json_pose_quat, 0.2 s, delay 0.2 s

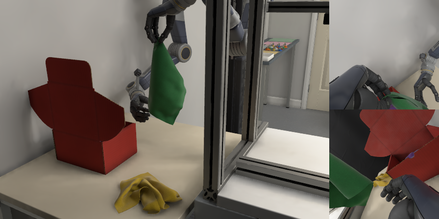R 443 -104 115, 17 98 -13, 99 -17 -1, 45, tips 15 17 124, 21 77 126, 4 77 126, -13 78 122, -28 79 109. L 502 -26 395, -1 -21 -98, 3 98 -21, 0, tips 16 -41 123, 21 -56 125, 4 -56 125, -13 -52 122, -27 -54 110. Base. Camera 1452 559 549, -81 -49 -34, -51 86 -3
{"right": {"position": [0.443, -0.104, 0.115], "rotation": [0.426, -0.577, -0.484, -0.502], "gripper": 0.045, "thumb": [0.015, 0.017, 0.124], "index": [0.021, 0.077, 0.126], "middle": [0.004, 0.077, 0.126], "ring": [-0.013, 0.078, 0.122], "little": [-0.028, 0.079, 0.109]}, "left": {"position": [0.502, -0.026, 0.395], "rotation": [0.004, -0.013, -0.994, 0.105], "gripper": 0.000, "thumb": [0.016, -0.041, 0.123], "index": [0.021, -0.056, 0.125], "middle": [0.004, -0.056, 0.125], "ring": [-0.013, -0.052, 0.122], "little": [-0.027, -0.054, 0.110]}, "base": [0.000, 0.000, 0.000]}

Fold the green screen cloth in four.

{"right": {"position": [0.442, -0.104, 0.119], "rotation": [0.417, -0.586, -0.473, -0.509], "index": [0.021, 0.078, 0.126]}, "left": {"position": [0.503, -0.024, 0.395], "rotation": [0.001, 0.019, -0.994, 0.107], "thumb": [0.016, -0.043, 0.122], "index": [0.021, -0.055, 0.124], "middle": [0.004, -0.057, 0.125], "ring": [-0.013, -0.053, 0.122]}}
